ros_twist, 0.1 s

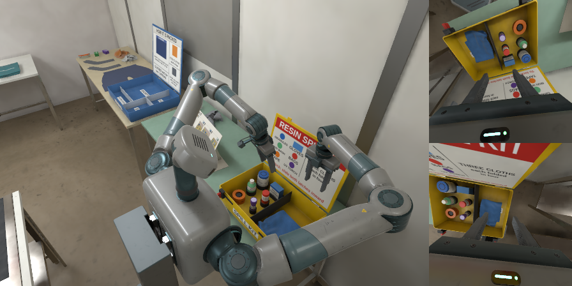R 616 -73 1213, 0 1 -100, 2 -100 -1, 70. L 523 121 1228, 30 -5 -95, 17 98 0, 70. Base. Camera -167 -511 2094, 42 66 -63, 83 -56 -4

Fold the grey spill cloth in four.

right_twist: {linear: {x: 0.000, y: 0.000, z: 0.000}, angular: {x: 0.00, y: 0.00, z: 0.00}}
right_gripper: {position: 0.070}
left_twist: {linear: {x: 0.000, y: 0.000, z: 0.000}, angular: {x: 0.00, y: 0.00, z: 0.00}}
left_gripper: {position: 0.070}
cmd_vel: {linear: {x: 0.000, y: 0.118}, angular: {z: 0.00}}
